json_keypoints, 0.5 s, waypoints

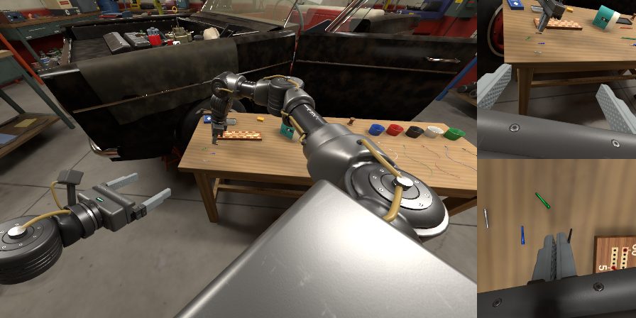R 663 -345 41, 16 20 -97, 86 -50 4, 3. L 443 -18 209, 37 -83 -41, -91 -42 4, 110. Camera 112 -51 562, 53 -43 -73, -64 -77 0
{"right": {"points": [643.4, -369.2, 157.3, 652.8, -339.2, 40.9, 672.8, -350.8, 41.8]}, "left": {"points": [399.2, 82.6, 258.8, 384.2, -44.7, 211.7, 502.2, 9.6, 206.9]}}

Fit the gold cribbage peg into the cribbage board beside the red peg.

{"right": {"points": [609.6, -408.4, 149.1, 576.9, -380.1, 36.7, 594.4, -370.4, 35.8]}, "left": {"points": [399.1, 82.6, 258.8, 384.1, -44.6, 211.8, 502.1, 9.7, 207.0]}}
